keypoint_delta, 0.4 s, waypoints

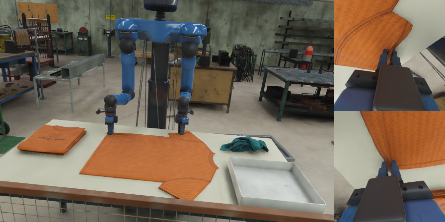R -326 721 1484, 0 100 0, -7 0 -100, 15. L 143 721 1548, 0 100 0, -47 0 88, 15. Base. Camera 736, 2 35 94, 100 -6 0

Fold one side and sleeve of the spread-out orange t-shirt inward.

R500502494499500491501500509 L504502494504500492496500508
